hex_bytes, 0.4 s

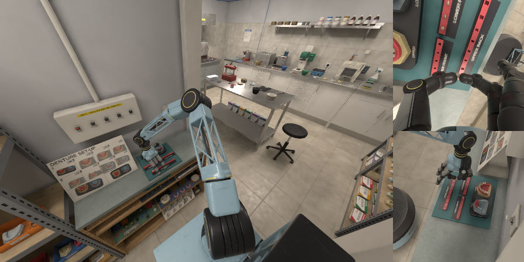R -332 855 623, 10 99 -7, 79 -12 -60, 3, tips 0 -15 158, 30 95 176, 0 11 160, -30 96 176. Camera 914, 0 64 77, 100 0 0

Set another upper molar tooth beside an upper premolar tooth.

8825B26EE7E18D5213FFF800800800800800800800800800800800800
